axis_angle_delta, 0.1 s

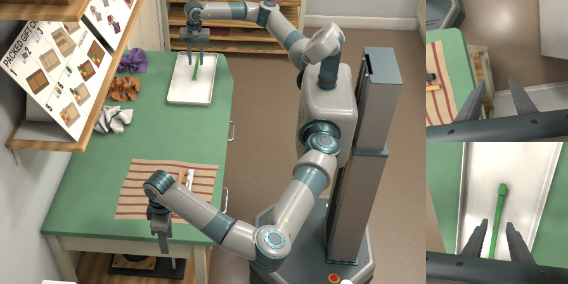R 577 -514 849, 0 0 -100, 100 3 0, 40. L 538 519 893, 0 0 -100, 1 100 0, 50. Base. Camera 284 1427 2195, 8 -72 -69, -100 -10 -2

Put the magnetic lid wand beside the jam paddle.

right position: -0.1 -0.2 -1.2
left position: 0.0 0.0 0.0
base: 0.0 0.0 0.0
